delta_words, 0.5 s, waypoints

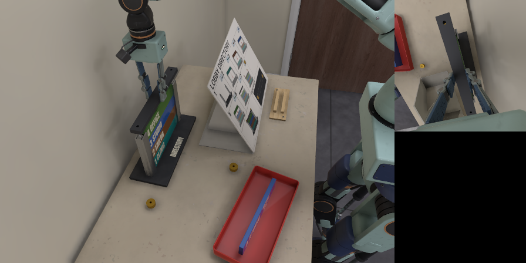R -158 558 697, 0 100 -1, -96 1 29, 31. Base. Camera 812, -5 72 69, 100 7 0

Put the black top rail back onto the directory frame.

R left 6 down 5 away 14 tipaway 0 close 31 B500500500
